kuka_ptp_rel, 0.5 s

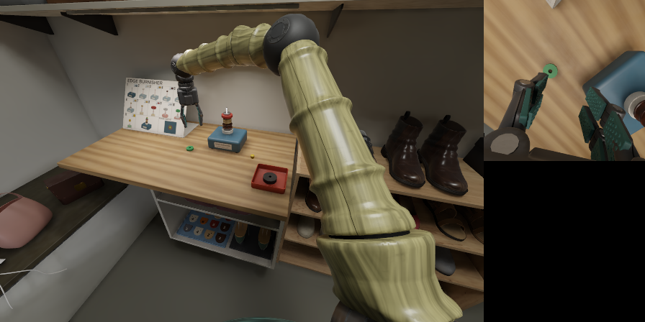R joints 127 15 33 62 -36 -77 -148, 941 -192 152, 0 -1 -100, -19 -98 1, 58. Torso joints 438. Head -27 36. Camera 129 -40 502, 72 -36 -59, -45 -89 0

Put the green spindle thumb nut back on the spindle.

PTP_REL {A1 -5.06, A2 -1.39, A3 0.89, A4 1.38, A5 -2.06, A6 5.49, A7 -1.16}
